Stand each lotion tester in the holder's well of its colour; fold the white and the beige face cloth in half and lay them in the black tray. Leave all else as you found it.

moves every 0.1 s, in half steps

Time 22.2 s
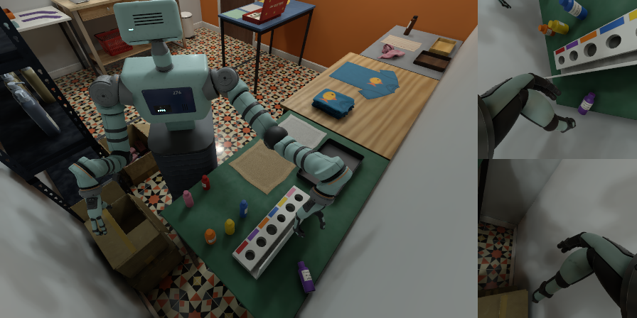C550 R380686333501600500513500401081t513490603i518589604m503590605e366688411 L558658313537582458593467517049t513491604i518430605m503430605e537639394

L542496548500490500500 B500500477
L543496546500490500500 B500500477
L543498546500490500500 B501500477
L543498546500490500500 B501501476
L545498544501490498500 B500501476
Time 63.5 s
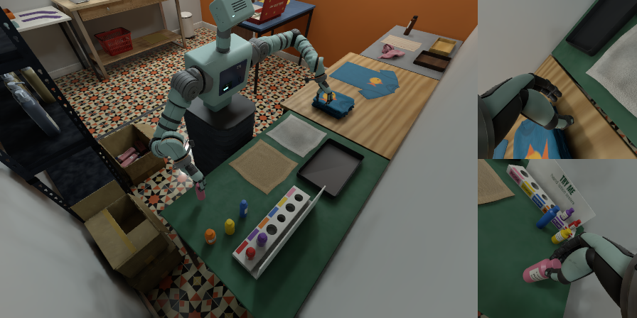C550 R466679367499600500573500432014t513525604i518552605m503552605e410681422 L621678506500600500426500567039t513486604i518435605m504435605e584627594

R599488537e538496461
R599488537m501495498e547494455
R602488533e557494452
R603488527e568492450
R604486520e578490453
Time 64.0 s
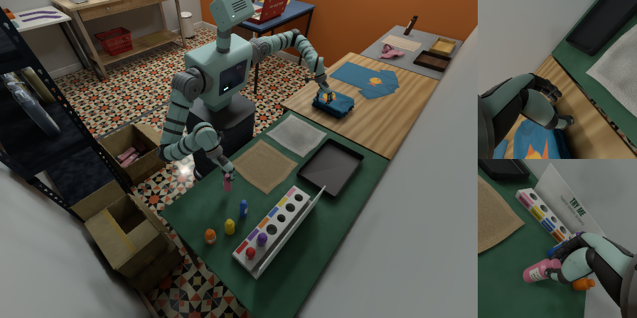C550 R494676376499600500573501432014t513525604i518551605m504552605e424679409 L621678506500600500426500567039t513486604i518435605m504435605e584627594

R604486513e587492457
R604486506e594492464
R604486499e600490473
R606486493
R607488485
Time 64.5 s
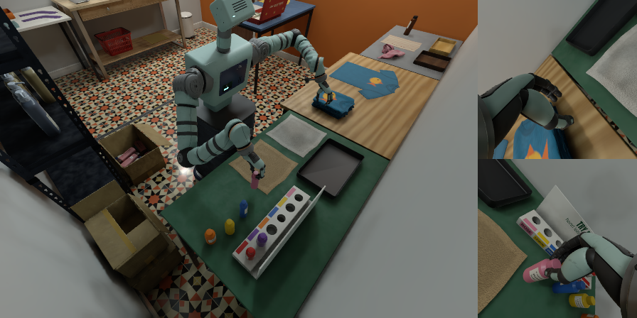C550 R523674377499600500573501432014t513525604i518551605m504552605e449676400 L621678506500600500426500567039t513486604i518435605m504435605e584627594

R604488479
R600486473
R600486471
R601488469
R598490469
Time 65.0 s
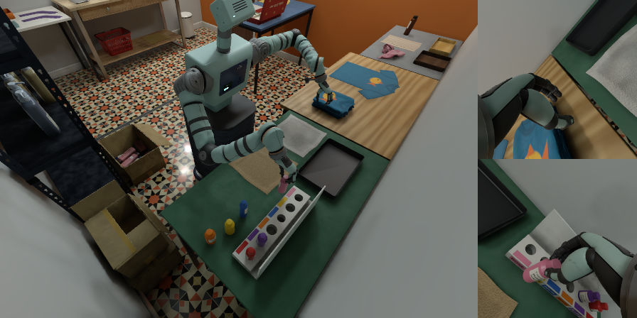C550 R552671369499600501573501432014t513525604i518551605m504552605e474666397 L621678506500600500426500567039t513486604i518435605m504435605e584627594

R586496473
R570504479
R541514488
R513518495
R501512498
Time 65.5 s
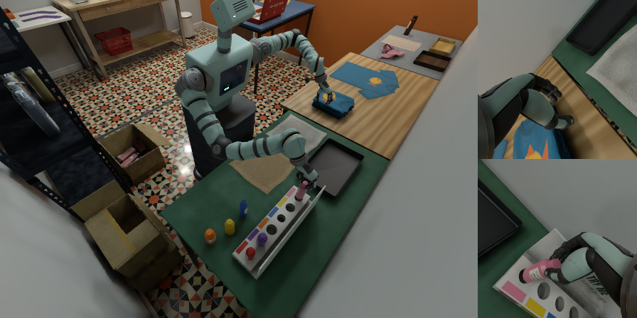C550 R568674365499600500573501432014t513525604i518551605m504552605e485659398 L621678506500600500426500567039t513486604i518435605m504435605e584626594

hold
hold
hold
R497502500498500499500
R496508502
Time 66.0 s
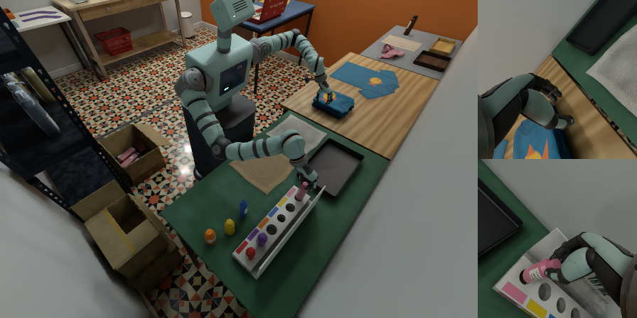C550 R568675365500600500573500432014t513525604i518551605m504552605e484660398 L621678506500600500426500567039t513486604i518435605m504435605e584626594

R494512501
R494516501
R497518500
R497518500
R497518500
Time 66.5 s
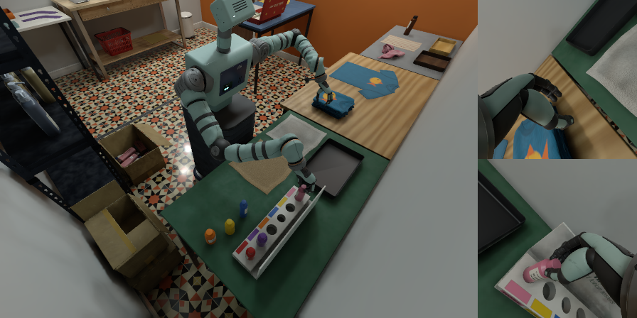C550 R568681365500600499573500432014t513525604i518551605m504552605e483662399 L621678506500600500426500567039t513486604i518435605m504435605e584626594

R497518500
R497514500
R497508500
R497502500
hold
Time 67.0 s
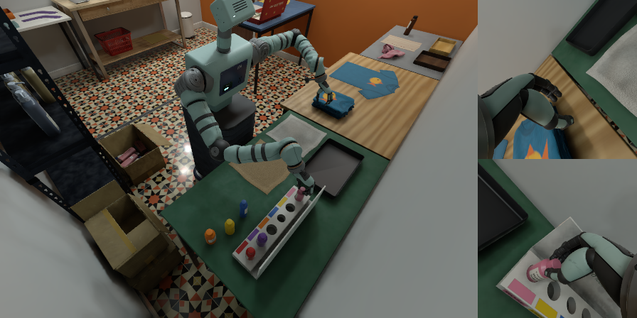C550 R568684365500600500573500432014t513525604i518551605m504552605e482663400 L621678506500600500426500567039t513486604i518435605m504435605e584626594

hold
Rt500508498i500494499m500497499
Rt500499500i500499500m500499500
Ri500501500m500501500
Rt500499500i500502500m500502500
Rt500499500i500502500m500503500
Rt500498500i500503500m500503500
R497498500t500494500i500506500m500506500
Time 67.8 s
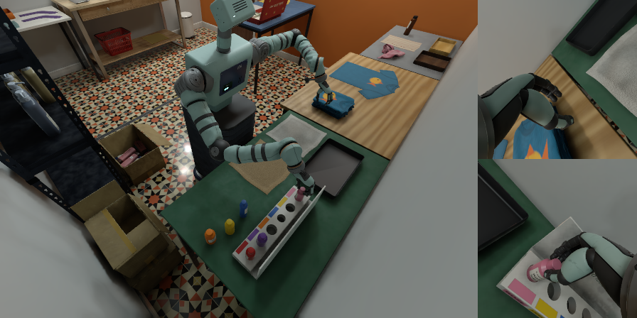C550 R568685365500600500573500432021t513522605i518555606m503555606e482663400 L621678506500600500426500567039t513486604i518435605m504435605e584626594

Rt500496500
Rt500498500
hold
R497490500t500496500i499504500m500504500
R497480500
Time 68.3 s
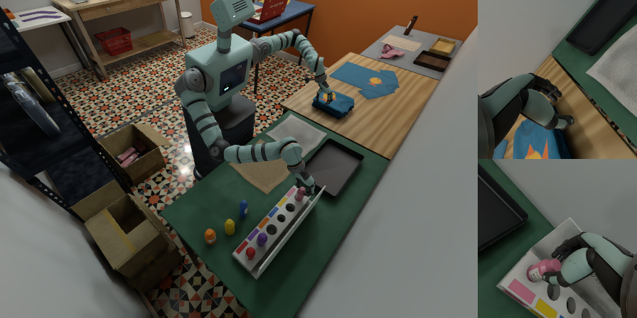C550 R568684365500600500573500432030t513518605i518561606m503561606e482663400 L621678506500600500426500567039t513486604i518435605m504435605e584626594

R496460499
R492436497
R469438488t500498500i500502500m500502500
R434458472t500498500
R409480459
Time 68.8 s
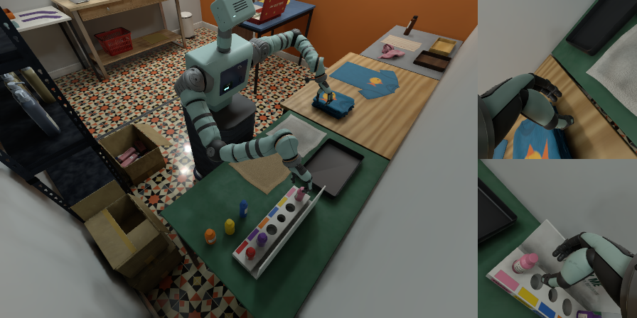C550 R559671361501600499573499432038t512514605i517565606m503565606e480661396 L621678507500600500426500567039t513486604i518435605m504435605e584626594

R399494455
R398500454
R399502455
R401502456
R401502456
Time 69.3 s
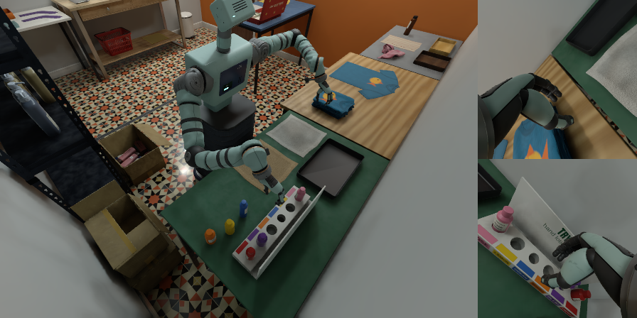C550 R531672348501600499573499432039t512514605i517565606m503565606e458665392 L621678506500600500426500567039t513486604i518435605m504435605e584626594

R401500456
R401500456
R401502456e439500503
R401502456e445498505
R401502456500500503500e445494505
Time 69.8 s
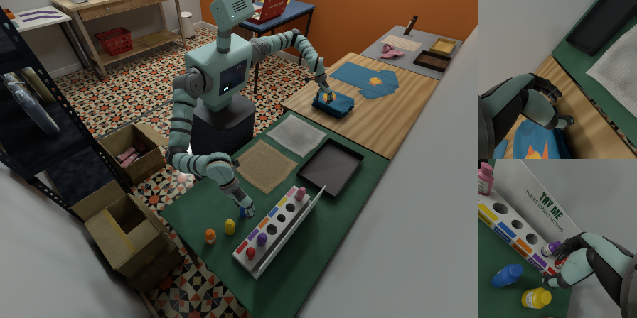C550 R504673335501600500573499432039t512514605i517565606m503565606e439665392 L621678506500600500426500567039t513486604i518435605m504435605e584627594

R400502458e449492505
R401502456e454492506
R403504457e459492505
R415518464e470500508
R438538473
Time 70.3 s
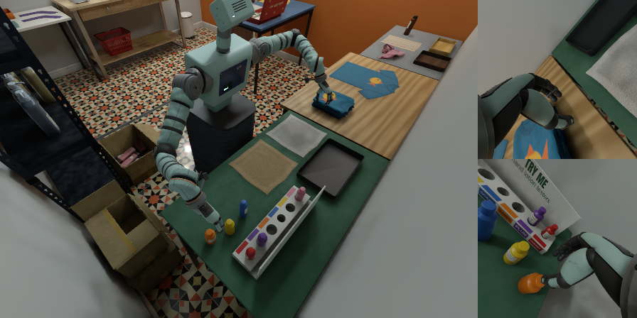C550 R479677324500600500573500432039t512514605i517565606m503565606e426663394 L621678506500600500426500567039t513486604i518435605m504435605e584627594

R463544486
R484536496
R496520499
R500506503500500500500
hold
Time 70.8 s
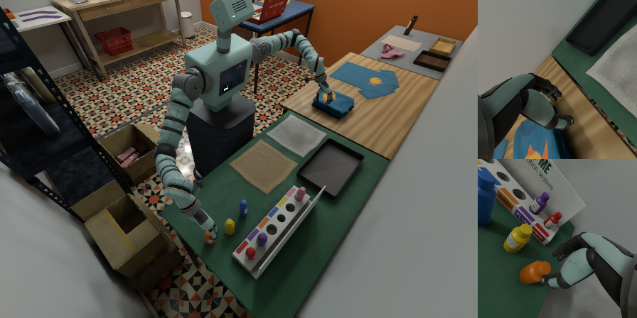C550 R476684322500600500573500432039t512514605i517565606m503565606e425666396 L621678506500600500426500567039t513486604i518435605m504435605e584627594

R499496502
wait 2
R499502502
R500510503t500503500i500495500m500497500
R500522503t500506500i500493500m500494500
R500528503i500493500
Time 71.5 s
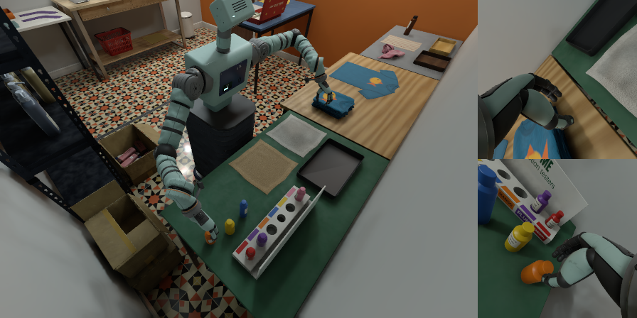C550 R476687322500600500573500432033t513516605i517561606m503562606e425667397 L621678506500600500426500567039t513486604i518435605m504435605e584627594

R500524503t500505500i500493500m500494500
R499514502t500504500i500493500m500494500
R499504502t500504500i500493500m500494500
Rt500499500i500496500m500494500
Ri500498499m500494500
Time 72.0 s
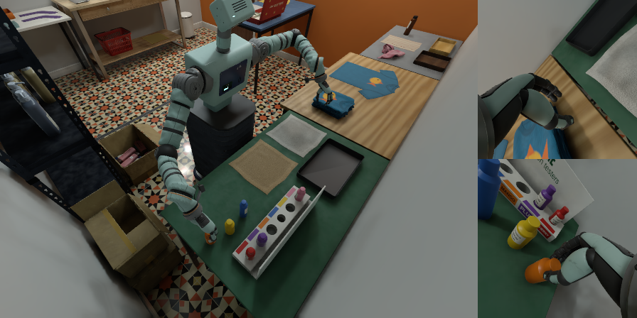C550 R476691322500600500573500432021t512520605i518553606m503553606e426669398 L621678506500600500426500567039t513486604i518435605m504435605e584627594

Rm500494500
Rt501505499i500495499m500499499
Rt501513497i500491498m500499498
Rt501516497i500490497m500498498
Rt501514497m500496498
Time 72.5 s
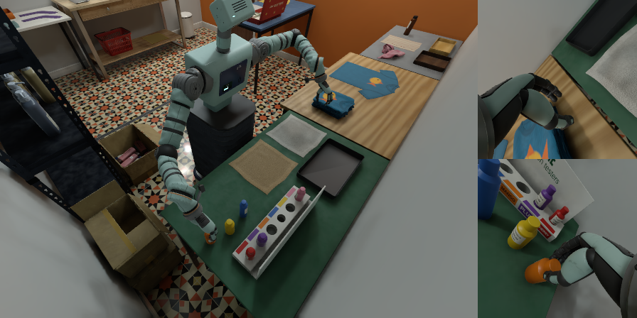C550 R476691322500600500573500432018t512520604i518551606m503551605e426669398 L621678506500600500426500567039t513486604i518435605m504435605e584627594

R499486502
R499472502
R499448502
R500426503e502472480
R512410504t502515496i499489496
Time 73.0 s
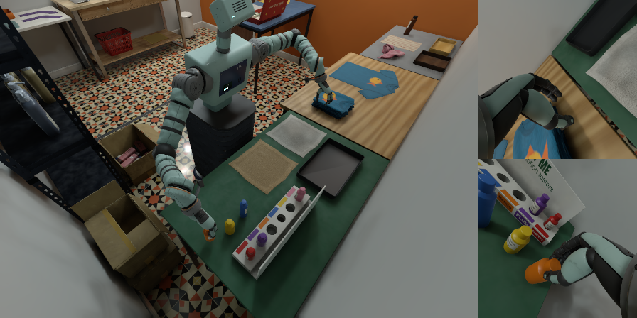C550 R477681323500600500573500432018t512521604i519551606m503551605e425665395 L621678506500600500426500567039t513486604i518435605m504435605e584627594

R528406505t502516496i499488496
R556424508t502518495i498487495m501495498
R582446509
R595466512
R601480513e574492482
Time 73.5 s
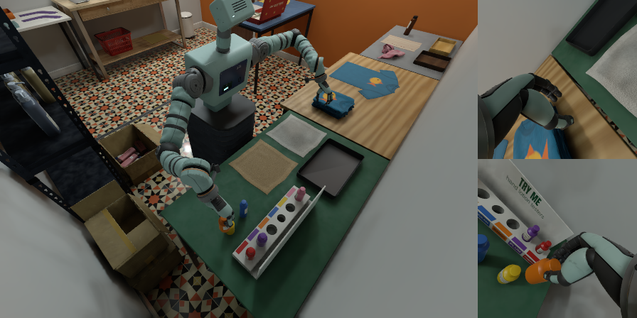C550 R494664324499600500573500432018t512521604i517551606m504551605e435655387 L621678506500600500426500567039t513486604i518435605m504435605e584627594

R603486515
R603488515
R603490515
R601498513
R591522511
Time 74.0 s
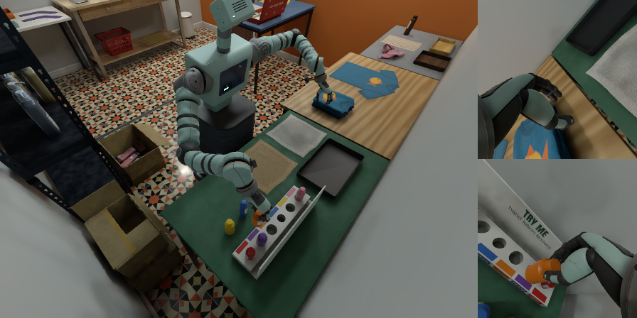C550 R523663328499600500573501432018t512521604i517551606m504551605e456652385 L621678506500600500426500567039t513486604i518435605m504435605e584627594

R576548510
R549564508
R522568504
R504554501
R497532500
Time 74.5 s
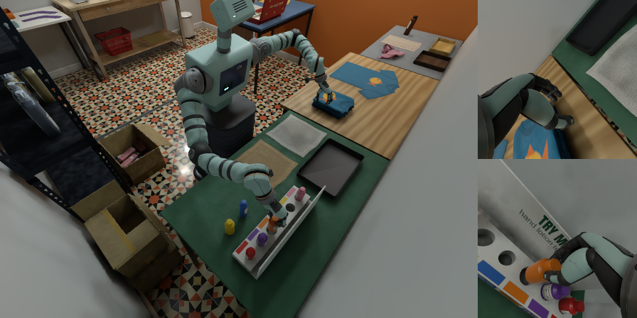C550 R536678329499600500573501432018t512521604i517551606m504551605e464657388 L621678506500600500426500567039t513486604i518435605m504435605e584626594

R496512502
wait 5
R497496500
hold
R497496500
hold
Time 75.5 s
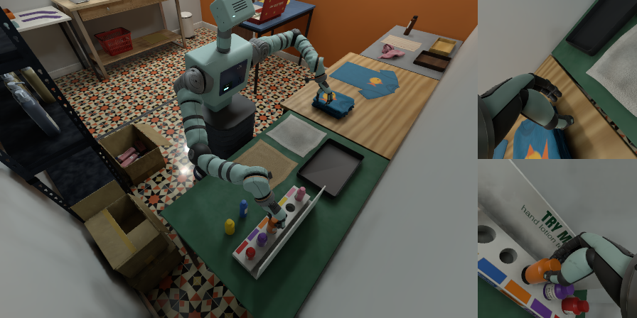C550 R535680329500600500573500432018t512521604i517551606m504551605e463658389 L621678506500600500426500567039t513486604i518435605m504435605e584626594

hold
R499500502501500498500
R500506500
R500512500501500498500
R499516502
R496518502
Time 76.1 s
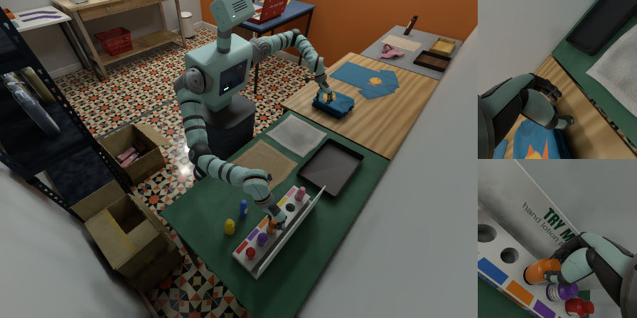C550 R536683329501600501573500432018t512521604i517551606m504551605e463659389 L621678506500600500426500567039t513486604i518435605m504435605e584626594

R496518502
R499518502
R499518502t503518495m500496499
R499514502
R497508500
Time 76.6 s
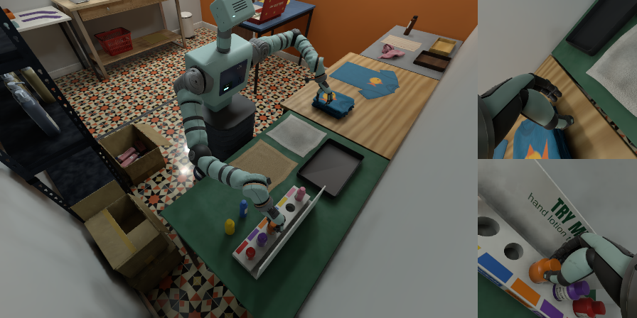C550 R536689329501600501573500432018t512521605i517551606m503551605e463661390 L621678506500600500426500567039t513486604i518435605m504435605e584626594

R497502500
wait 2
Rt501509498i500493498m500498499
Rt501500500i500499500m500499500
Rt500499500i500501500m500501500
Rt500499500i500502500m500502500
Rt500498500i500502500m500503500
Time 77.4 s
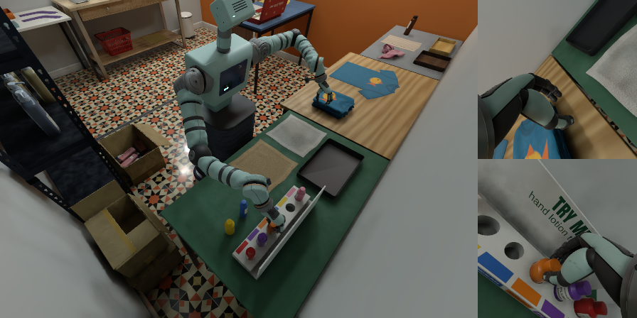C550 R536690329501600501573500432022t513519605i517553606m503552605e463661391 L621678506500600500426500567039t513486604i518435605m504435605e584627594

Rt500498500i500502500m500503500
Rt500494500i500509499m500509500
Rt500497500i500508499
Rt500500499
Rt500502500i500502500
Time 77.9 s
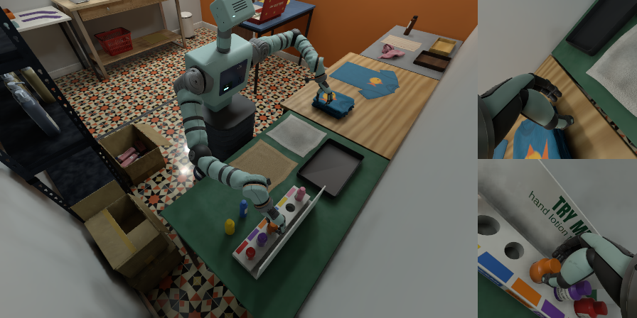C550 R536690329501600501573500432033t513515604i517562605m503561606e463661391 L621678506500600500426500567039t513486604i518435605m504435605e584626594

R497492500t500498500i500504500m500505500
R497480500
R494464505t501500500i500501500m501501500
R483448513t500501500i500499500
R461444526i500498500m500498500
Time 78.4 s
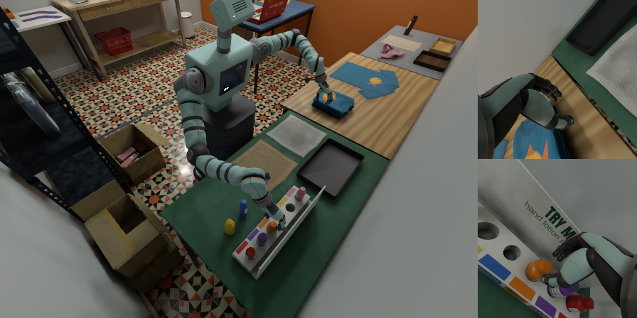C550 R533681331501600501573500432037t513515604i517564605m504564606e461660390 L621678506500600500426500567039t513486604i518435605m504435605e584626594

R436454545t500501500
R420464556
R415468557500500503500e423520511
R419474555500500503500e428514515
R431486549e433510514
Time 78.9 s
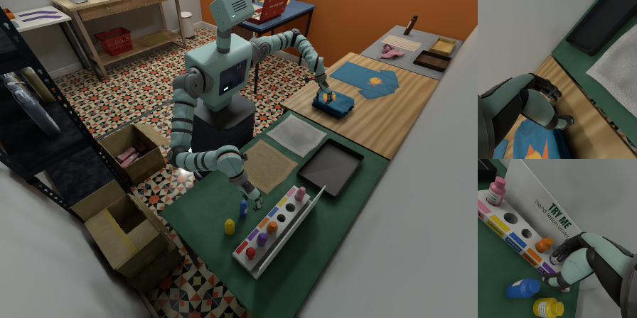C550 R512673345500600499573499432035t513515604i517563605m503563606e441665392 L621678506500600500426500567039t513486604i518435605m504435605e584627594

R451500534e451510514
R476516517
R491516506
hold
hold
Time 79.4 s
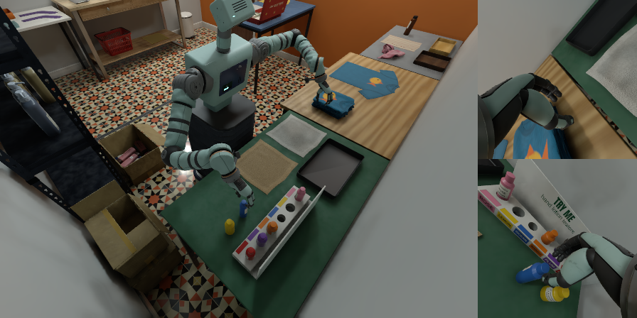C550 R508676348500600500573500432035t513515604i517563605m503563606e434667395 L621678506500600500426500567039t513486604i518435605m504435605e584627594

hold
R499504502
R499512502t500503500i500497500m500497500
R500522503t500505500i500495500m500494500
R500528503i500495500
R499524502t500504500i500495500m500494500
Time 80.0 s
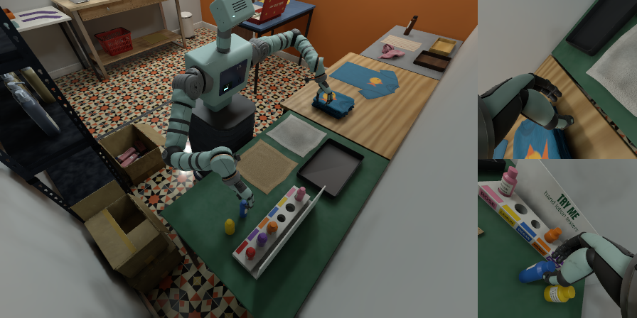C550 R508681349500600500573500432027t513519605i517559605m503558606e434670396 L621678506500600500426500567039t513486604i518435605m504435605e584627594

R499516502t500504500i500495500m500494500
Rt500504500i500495500m500494500
Rt500505500i500495500m500494500
Rt500504500i500495500m500494500
Rt499500500i500495500m500498500
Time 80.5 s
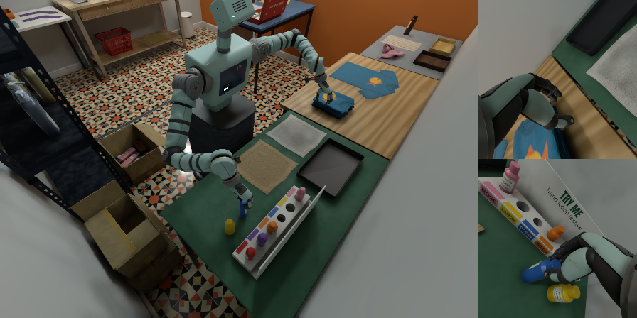C550 R508683349500600500573500432015t513523605i517552606m503550606e433671397 L621678506500600500426500567039t513486604i518435605m504435605e584627594

R497498500t500504499i500498499m500498499
Rt501512497i500495498m500497498
Rt502518494i500492496m501495497
R499496502t501518494i500491496m501494497
R499488502i499490497m501493497
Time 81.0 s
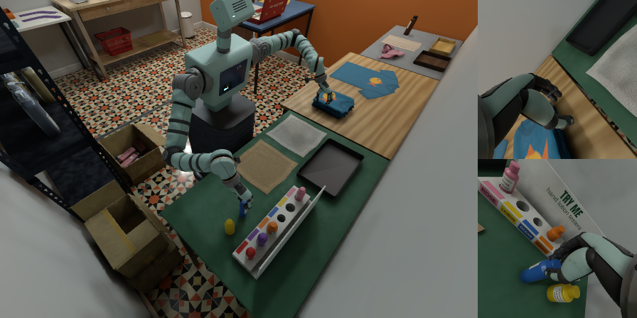C550 R508683349500600500573500432012t513526604i518551605m504551606e433671397 L621678506500600500426500567039t513486604i518435605m504435605e584627594

R499474502t501516495i499490497m500492497
R499452502
R506436499e517472476
R533436494
R565448488
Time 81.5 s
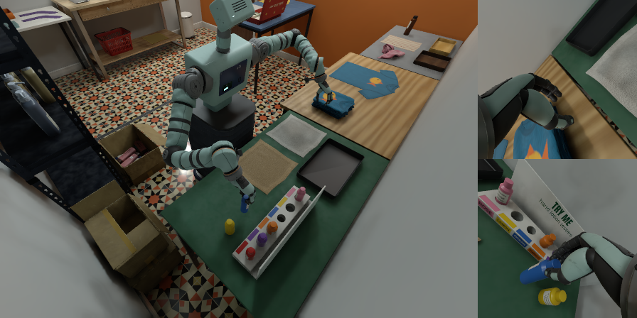C550 R511671348500600500573500432012t513526604i518551605m503550606e438665392 L621678506500600500426500567039t513486604i518435605m504435605e584627594

R586468483
R594484482
R597492481
R596496483
R581506487
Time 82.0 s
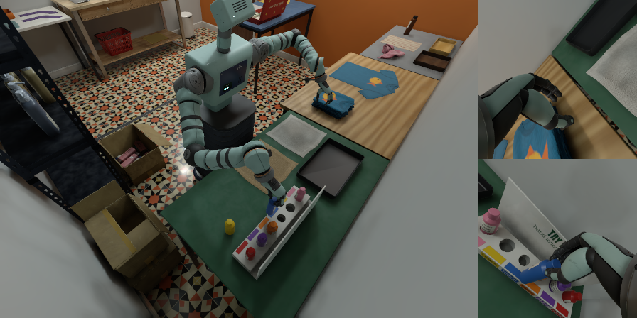C550 R537667343499600501573501432012t513526604i518551605m503550606e462656388 L621678506500600500426500567039t513486604i518435605m504435605e584627594

R561516490
R535520493
R511520498
R500512500
R497502500498500499500
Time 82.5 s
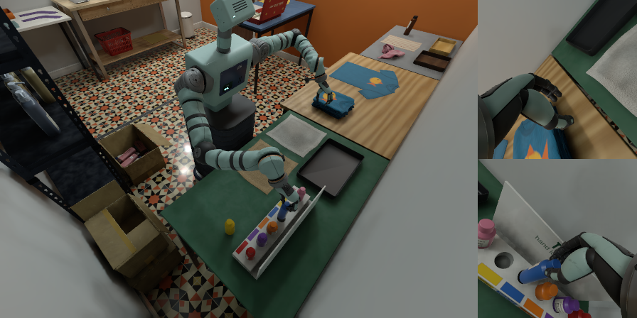C550 R546672341500600500573501432012t513526604i518551605m503550606e469656389 L621678506500600500426500567039t513486604i518435605m504435605e584626594

hold
hold
R498504503496500499500
R497510505492500497500
R496514502
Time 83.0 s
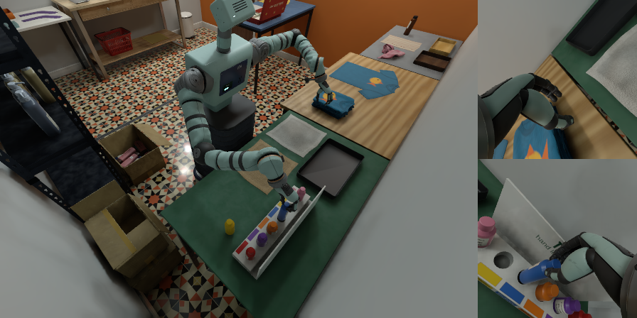C550 R546673341501600497573497432012t513526604i518551605m503550606e468657390 L621678506500600500426500567039t513486604i518435605m504435605e584626594

R496516499498500499500
R497518500
R499518502
R499520502
R497518500
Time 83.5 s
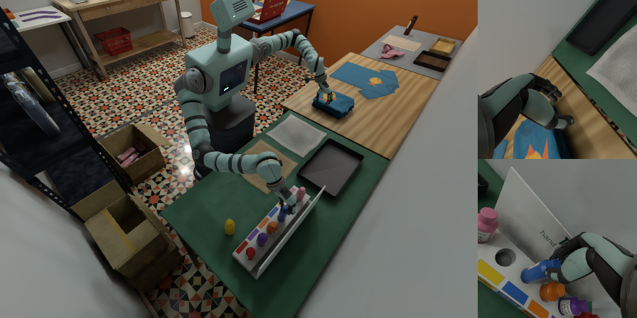C550 R546679341501600496573497432012t513526604i518551605m503550606e466660391 L621678506500600500426500567039t513486604i518435605m504435605e584626594

R497514500
R497508500
R499502502
R499500502
hold
